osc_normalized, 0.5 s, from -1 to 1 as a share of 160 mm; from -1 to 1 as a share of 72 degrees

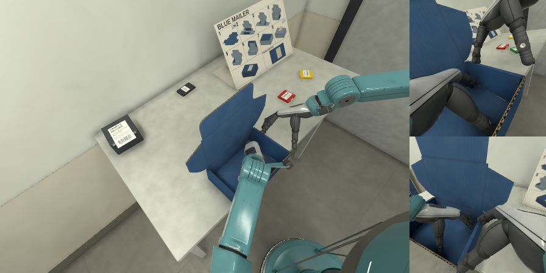R 474 -141 99, -17 56 -81, 99 7 -16, 96, tips 15 -12 123, 21 104 125, 5 105 125. L 480 -76 25, -17 -38 -91, -90 43 -1, 96, tips 15 12 123, 22 -104 125, 4 -106 125. Base. Camera 319 256 675, 48 -32 -82, -66 -75 -10

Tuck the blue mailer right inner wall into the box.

[0.000, 0.000, 0.000, 0.000, 0.000, 0.000, -1.00, 0.000, 0.000, 0.000, 0.000, 0.000, 0.000, -0.006, 0.012, 0.003, 0.002, -0.024, 0.011, 0.000, 0.000, 0.000, -1.00, 0.000, 0.000, 0.000, -0.015, -0.007, 0.000, 0.000, 0.000, 0.000, 0.000, 0.000, 0.000]
